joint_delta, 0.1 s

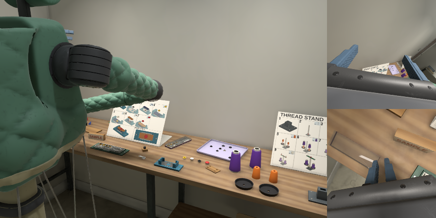R joints 71 1 -107 96 41 -65 -108, 608 333 86, 37 29 -88, 62 -78 0, 16. L joints 39 79 -19 112 -59 33 -10, 759 457 678, 71 -69 -13, -63 -71 33, 110. Torso joints 824. Base. Camera -615 -808 711, 87 39 -29, 41 -91 -1

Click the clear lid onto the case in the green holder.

R510493489487516560421500 B500500500
